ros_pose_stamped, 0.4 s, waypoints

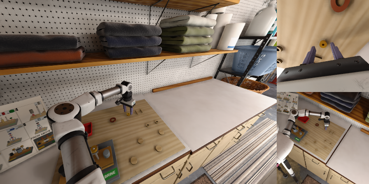R 791 -175 50, -1 0 -100, 80 60 -1, 50. Base. Camera 253 -35 556, 79 -33 -51, -39 -92 0
pose: {position: {x: 0.7907, y: -0.1747, z: 0.0501}, orientation: {x: -0.445, y: -0.896, z: 0.002, w: 0.003}}
gripper: {position: 0.0496}
base: {forward: 0.0000, left: 0.0000, turn_left: 0.000}

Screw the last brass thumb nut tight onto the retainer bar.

pose: {position: {x: 0.7902, y: -0.1752, z: 0.0260}, orientation: {x: -0.445, y: -0.896, z: 0.001, w: 0.001}}
base: {forward: -0.0001, left: 0.0000, turn_left: 0.000}
